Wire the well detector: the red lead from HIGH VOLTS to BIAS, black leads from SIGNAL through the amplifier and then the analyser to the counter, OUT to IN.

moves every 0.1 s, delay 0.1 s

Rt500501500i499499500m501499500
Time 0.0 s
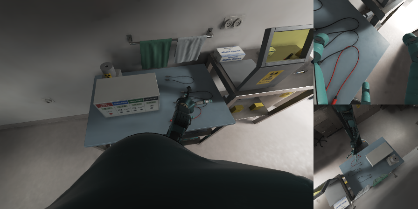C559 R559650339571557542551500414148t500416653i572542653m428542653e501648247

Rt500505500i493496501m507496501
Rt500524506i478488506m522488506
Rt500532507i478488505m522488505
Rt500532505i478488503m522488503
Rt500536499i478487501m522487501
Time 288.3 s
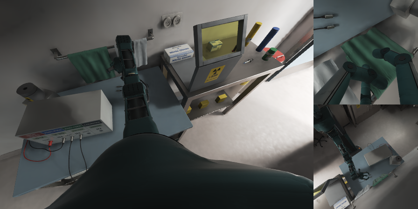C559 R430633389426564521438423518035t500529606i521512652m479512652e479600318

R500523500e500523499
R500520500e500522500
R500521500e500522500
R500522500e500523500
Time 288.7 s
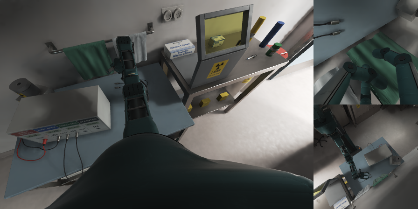C559 R431634389426564521438423517035t500529607i521512652m479512652e479600318

R500522500e500523499
R500522500e500522500
R500521500e500522500
R500522500e500523500
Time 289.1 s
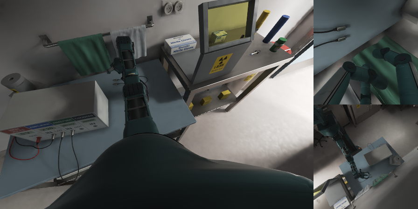C559 R431634389426564521438423518035t500529606i521512652m479512652e479600318

R500523500e500523499
R500522500e500522500
R500522500e500522500
R500522500e500522500
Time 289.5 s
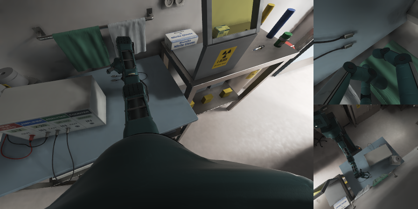C559 R430634389426564521438423517035t500529606i521512652m479512652e479599318

R500522500e500522499
R500520500e500521500
R500517500e500521500
R500513500e500518501
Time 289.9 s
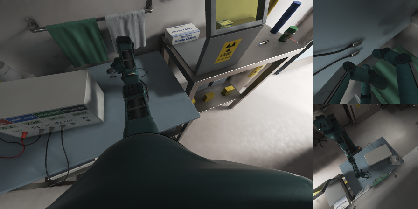C559 R431633389426564521438423518035t500529607i521512652m479512652e479600318

R500508500
hold
hold
hold
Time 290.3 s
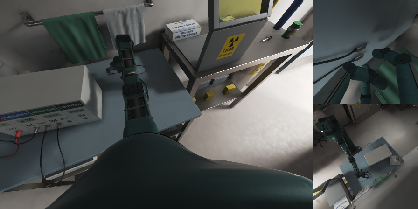C559 R430632389426564521438423517035t500529606i521512652m479512652e479598318

hold
hold
R500502501
R499503503
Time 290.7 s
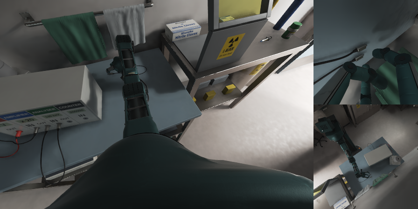C559 R430633389426564521438423518035t500529607i521512652m479512652e479598318

hold
R500501501
hold
R500500500
Ri503502500m497502500
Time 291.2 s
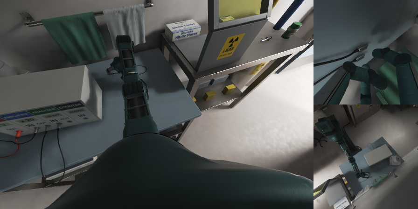C559 R430633390426564521438423518035t500529606i521512652m479512652e479597319

hold
hold
hold
hold
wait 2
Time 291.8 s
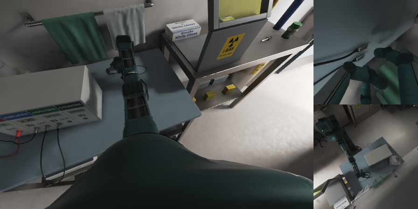C559 R430633390426564521438423518039t500529607i524514652m476514652e479597319

hold
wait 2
R493509503500502500500
R488517505
R491518504500501500500
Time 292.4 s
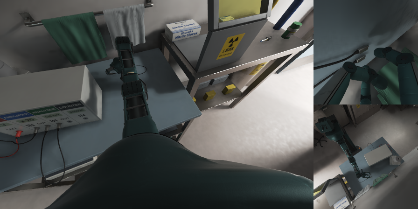C559 R427638391426564522439423519040t500529606i524514652m476514652e477596319

R497516502
R500512500
R500508500
R500506500
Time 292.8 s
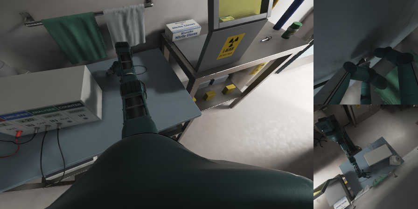C559 R427642391426564522439423519039t500529607i524514652m476514652e477596319

hold
R500502500
hold
hold
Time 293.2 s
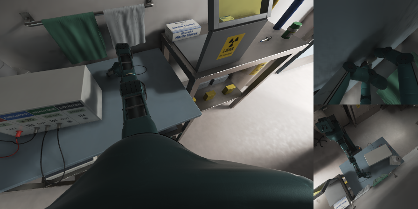C559 R427643392426564522439423519040t500530606i524514652m476514652e477596319

hold
Rt500500502i491495501m509495501
Rt500501500i481489491m518489491
Ri481489491m519489491
Rt500500499i482489489m518490489
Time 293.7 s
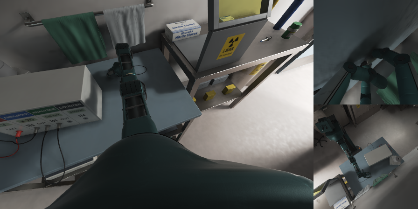C559 R427643392426564522439423519025t500530607i514508650m486508650e477596319

Ri483490488m517490488
hold
hold
Rt500500499
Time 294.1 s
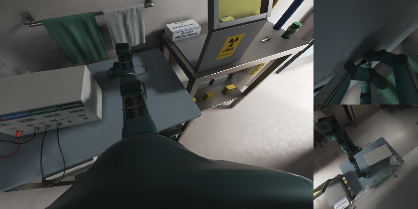C559 R427643392426564522439423519022t500529605i513507649m489506647e477596319

Rt500500498
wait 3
R500497499
R500492499
R500487501
R500485500
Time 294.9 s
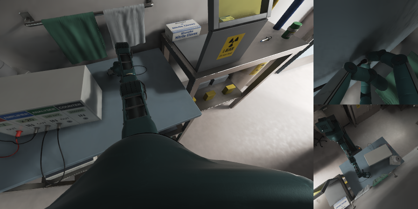C559 R427641391427564522439423519022t500529605i513507649m489506647e477596319

R500485500
R500487500
R500490500
R500493500
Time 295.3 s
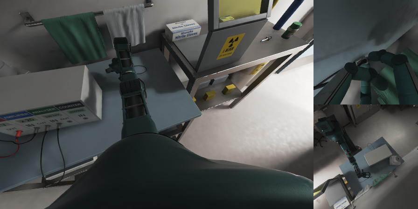C559 R427635391427564522439423519022t500529605i513507649m489506647e477595319

hold
hold
hold
Rt500500502i489493498m512493497
Ri484490490m517490488
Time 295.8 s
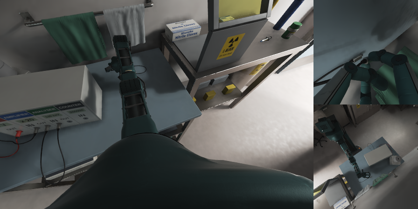C559 R427633391426564522439423519022t500529605i513507649m489506647e477594320

hold
Ri483490488m516491488
Rt500500499
Rt500500498
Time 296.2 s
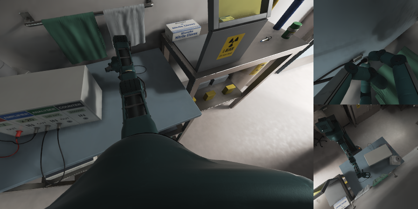C559 R427633391426564522439423519021t500529605i513508650m489506648e477594320

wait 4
R500498500
R500495500e500497500
R500491500e500492500
R500486500e500486499
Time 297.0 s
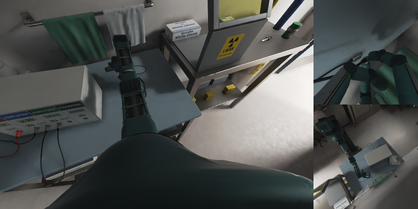C559 R427633391426564522439423519021t500529605i513508650m489506648e477593320

R500482500e500482500
R500478500e500481500
R500477500e499481500
R500480500e500482500
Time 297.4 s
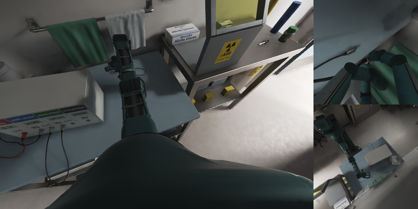C559 R427631392426564522439423519021t500529605i513508650m489506648e477592320

R500484500e500483499
R500483500e500483499
R500484500e500483499
R500482500e500482499
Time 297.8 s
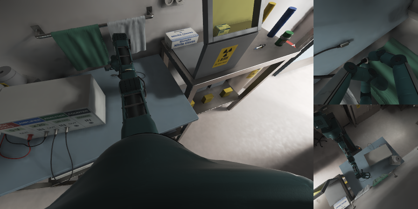C559 R427631392426564522439423519021t500529605i513508650m489506648e477593320

R500482499e500482499
R500480500e500481499
R500481500e500481500
R500483500e500482499
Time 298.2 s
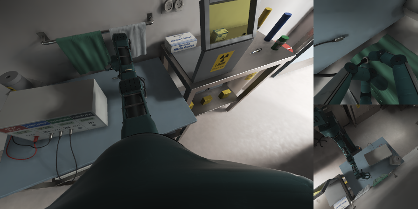C559 R427631392426564522439423519021t500529605i513508650m489506648e477592320

R500482500e500482499
R500482500e500482499
R500480500e500481500
R500481500e500481500
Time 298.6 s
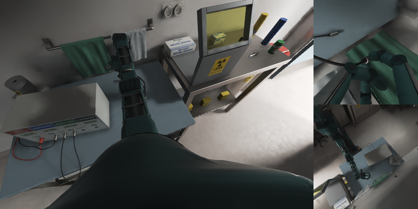C559 R427631391426564522439423519021t500529605i513508650m490506648e477592320

R500481500e500482500
R500484500e500483499
R500482500e500482499
R500482500e500482499
